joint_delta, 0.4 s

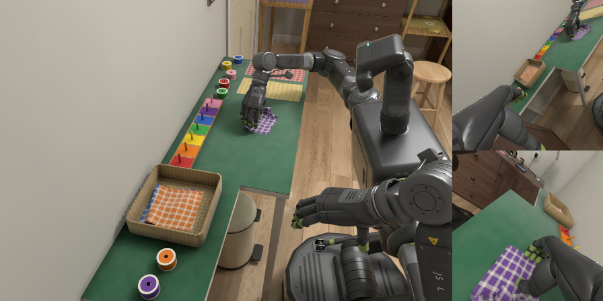R joints 82 82 -57 111 117 -75 -46, 427 -316 846, 0 0 -100, 28 96 0, 46, tips 15 16 124, 21 78 126, 4 77 125, -12 78 122, -27 80 109. L joints 126 84 -43 118 123 -110 20, 286 334 1083, 0 0 -100, -86 52 0, 96, tips 15 12 123, 21 -106 124, 4 -106 125, -13 -107 122, -28 -104 102. Torso joints 133. Base. Camera 446 702 1598, 7 -74 -67, -100 -9 -1

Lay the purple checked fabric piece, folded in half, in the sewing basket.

R483504492503494520487499t500500500i500501500m500500500r500500500l499500500
